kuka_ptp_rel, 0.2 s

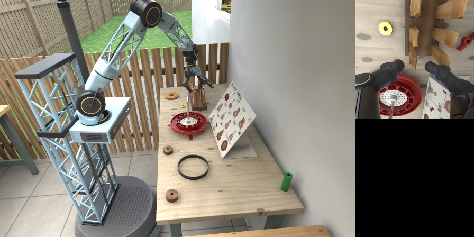R joints -27 39 28 98 -28 46 58, 546 510 164, 7 2 -100, 98 18 8, 37, tips 0 -31 176, 30 124 157, 0 29 178, -30 124 157. Torso joints 508. Base. Camera 641 -891 829, -14 83 -54, 99 12 -6

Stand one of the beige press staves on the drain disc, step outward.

PTP_REL {A1 -0.37, A2 0.82, A3 -0.62, A4 0.28, A5 -0.49, A6 -1.15, A7 0.37}
GRIP(30.4)
SET_thumb({thumb_x 0.0, thumb_y 2.8, thumb_z -0.1})
SET_middle({middle_x 0.0, middle_y -3.1, middle_z 0.0})
